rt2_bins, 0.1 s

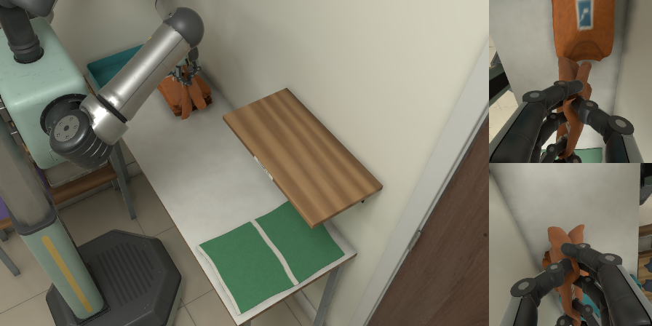R 503 122 1035, 2 4 -100, -98 19 -1, 2, tips 0 -6 144, 23 -3 144, 0 14 148, -23 3 146. L 523 226 1033, -1 -6 -100, 99 -17 1, 5, tips 0 9 144, 23 6 144, 0 -13 147, -23 -3 146. Base. Camera -4 -1030 2130, 34 52 -78, 84 -53 1

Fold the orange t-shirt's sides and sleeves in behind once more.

0 127 124 128 128 128 127 255 128 128 128 128 128 128 128 128 128 128 128 128 129 124 128 129 127 125 255 128 128 128 128 128 128 128 128 128 128 128 128 129 128 130
